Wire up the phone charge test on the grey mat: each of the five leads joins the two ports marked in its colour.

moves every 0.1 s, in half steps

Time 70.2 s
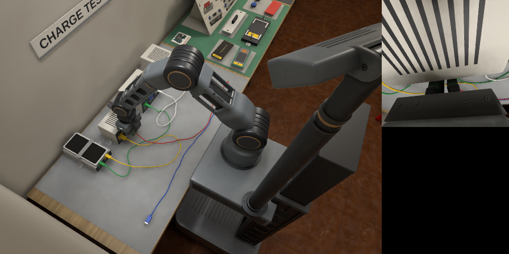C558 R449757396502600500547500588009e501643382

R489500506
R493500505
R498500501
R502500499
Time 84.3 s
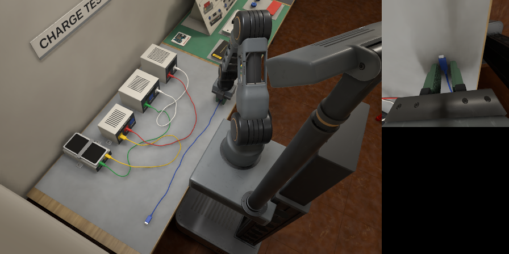C558 R548767448500600500588500453022e551637420

R500502500500500500478
hold
hold
hold
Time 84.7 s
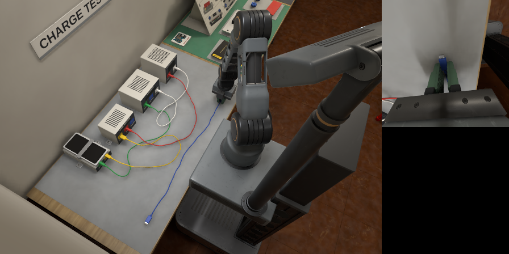C558 R548767448500600500588500453011e552637420

hold
hold
R486482490
R473462478500498500500
R453448460500484500500
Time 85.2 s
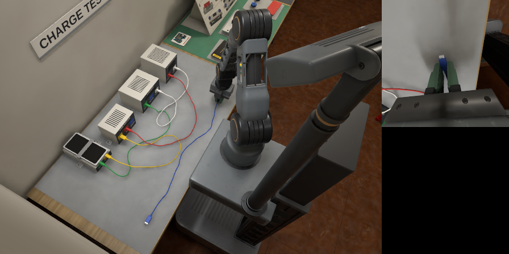C558 R544762445500600500589500455011e550634416

R437444445500468500500
R424452434500456500500
R418462428498450501500
R415474427498448501500
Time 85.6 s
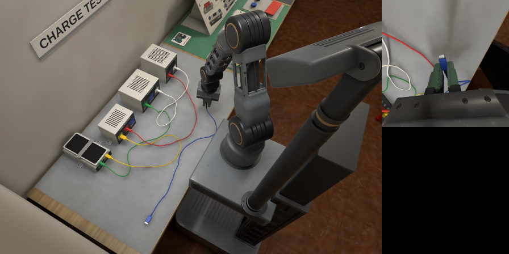C558 R526752431500600500599500487011e543625400

R412484426498448501500
R411492422498448501500
R411498422499450503500
R412500424499450503500
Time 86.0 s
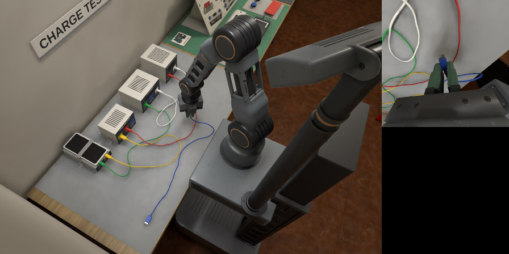C558 R507750414500600500597500526011e535624390

R411500427498448501500
R407500428498448501500
R404500431498448501500
R400500444500448500500
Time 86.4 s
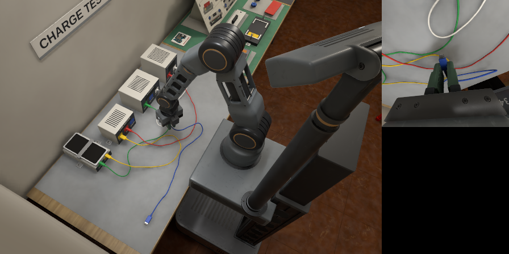C558 R487750400500600500579499561011e526626383

R399502459500450500500
R401506488498454501500
R409512515499458503500
R421520529499466503500
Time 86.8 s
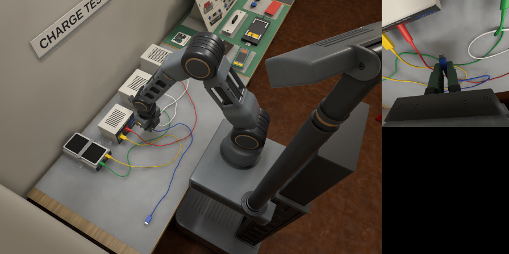C558 R468752398500600500557500582011e514632382

R435524531500476500500
R454524526500488500500
R470520518501496502500
R486510509
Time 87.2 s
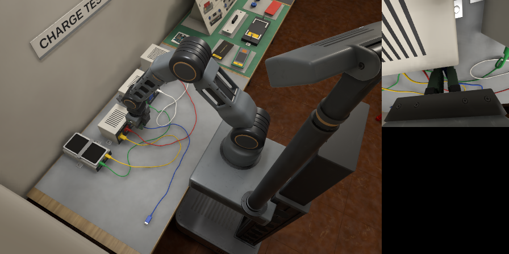C558 R457757404500600500547500588011e506639386

hold
R500500500
hold
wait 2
R496502501
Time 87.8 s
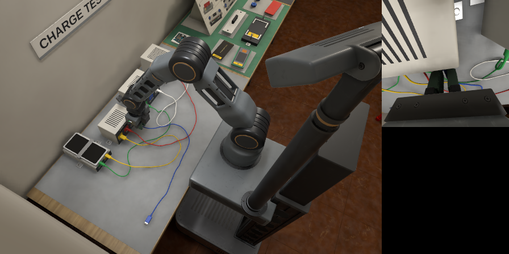C558 R457757404500600500547500588011e506640386

R493502503
R491500504
R491500505
R489500506
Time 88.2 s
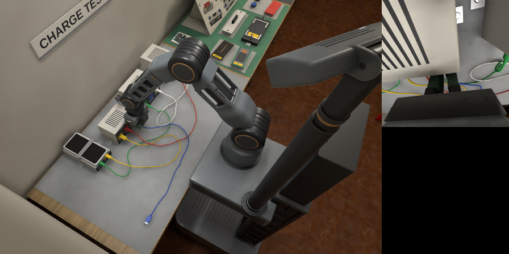C558 R456757404500600500547500588011e505641387

R488500507
R484500508
R480500510
R478502510
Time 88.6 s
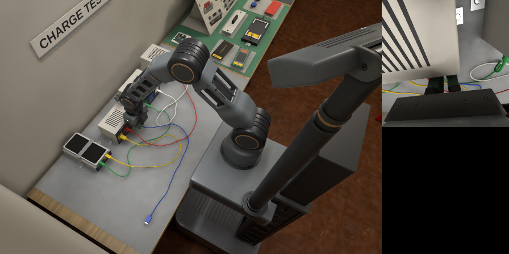C558 R455757405502600499547500588011e504641387

hold
hold
R489502506
R495502504
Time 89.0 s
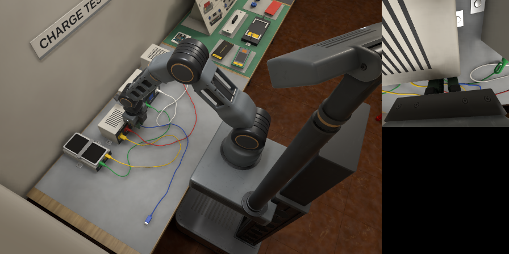C558 R454757405501600499547500588011e504642387

R498500501
R502500499
R504500499
hold
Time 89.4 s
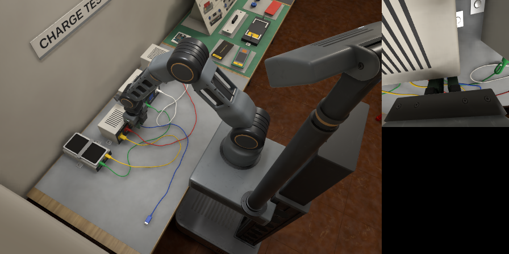C558 R454757405499600500547500588011e505641387

hold
R500500500500500500500
hold
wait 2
R502500499500500500513
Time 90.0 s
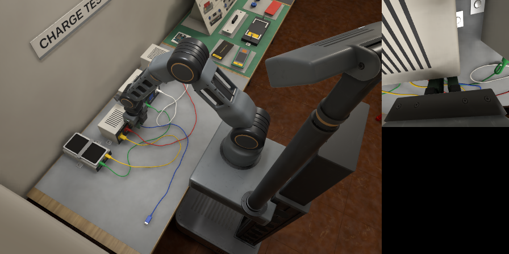C558 R454757405499600500547500588011e505641387

hold
hold
hold
R504494499
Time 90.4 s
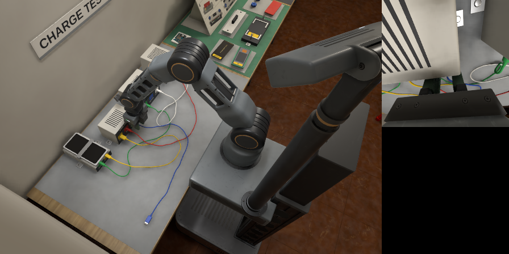C558 R455757405500600500547500588024e505641387

R514476491
R528458479500500500516
R541440461
R545434443499496498500
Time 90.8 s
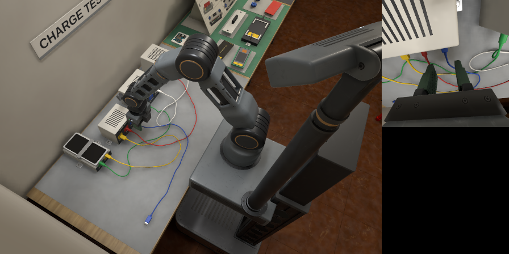C558 R460748400499600500547500588040e512633383

R542444424499482498500
R537460409500466500500
R526480398500452500500
R518496395499446498500
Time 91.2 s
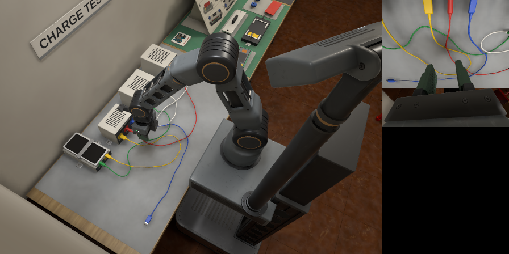C558 R468739381499600500525500597040e523625372

R515504392499444498500
R513504393500442500500
R515504392500442500500
R513502393497444499500
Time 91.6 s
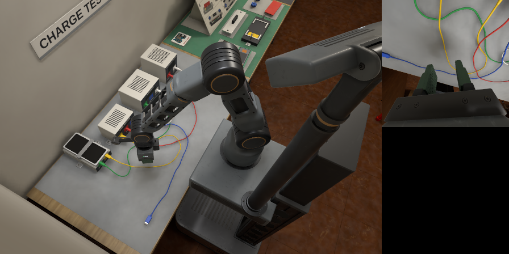C558 R471740357499600501482499598040e525624363

R513502393497444499500
R513504393500442500500
R513512393500442500500
R513526397497444499500
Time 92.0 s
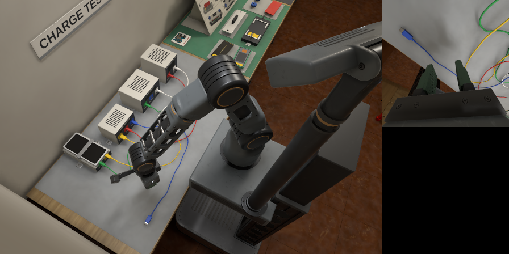C558 R473741334500600501442499582040e524626354

R512544406497444499500
R511556417500446500500
R509560433500456500500
R506556453498468501500
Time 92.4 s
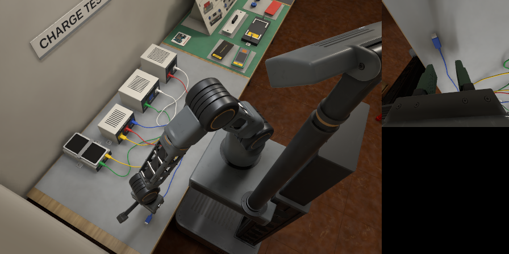C558 R475752316500600501416500554040e517633342

R502544471498482501500
R500530483
R501514491
R502504499
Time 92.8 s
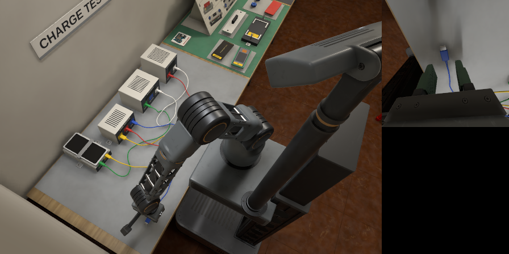C558 R476759312500600500412500547040e514637338

hold
hold
hold
R499520503500498500486
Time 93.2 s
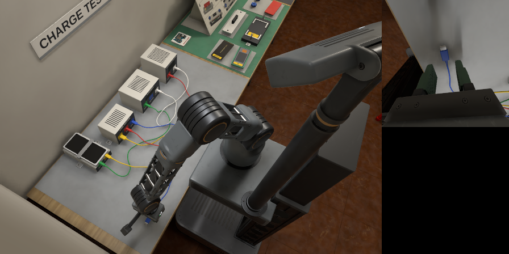C558 R476759312499600500412500547040e514637338

R499540503
R496542501
R498530501
R501516502
